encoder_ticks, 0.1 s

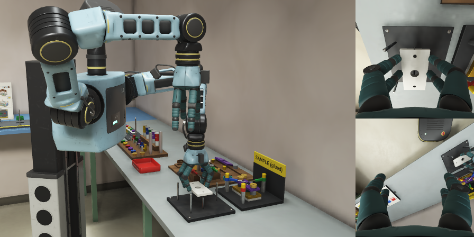R joints -10 132 31 109 -45 90 125, 389 -272 381, 0 0 -100, 0 100 0, 112, tips 19 -66 131, 19 66 131, -19 66 131, -19 -66 131. L joints 103 26 -120 115 -90 63 118, 377 65 78, 1 0 -100, 85 53 0, 51, tips 19 34 131, 19 -33 131, -19 -33 131, -19 34 131. Torso joints 663. Base. Camera 509 -1156 566, -16 97 -20, 99 16 1
1940,3553,2405,3289,1535,3077,3470,112,19,-66,131,19,66,131,-19,66,131,-19,-66,131,3223,2347,681,3358,1029,2764,3389,51,19,34,131,19,-33,131,-19,-33,131,-19,34,131,663,0,0,2048

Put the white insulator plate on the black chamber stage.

1940,3553,2405,3289,1535,3077,3470,112,19,-66,131,19,66,131,-19,66,131,-19,-66,131,3210,2343,672,3352,1014,2754,3393,36,19,24,129,19,-17,128,-19,-17,128,-19,16,127,663,0,0,2048
